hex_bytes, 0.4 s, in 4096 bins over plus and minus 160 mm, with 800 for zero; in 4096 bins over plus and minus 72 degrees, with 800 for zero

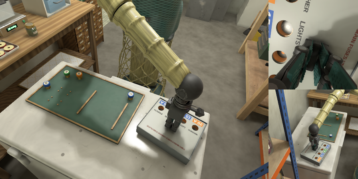R 202 622 388, 1 100 2, -58 2 -82, 14. Base. Camera 694, 5 73 68, 100 -7 0

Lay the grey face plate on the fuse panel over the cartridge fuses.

80080982C7FF8057FFBB4800800800
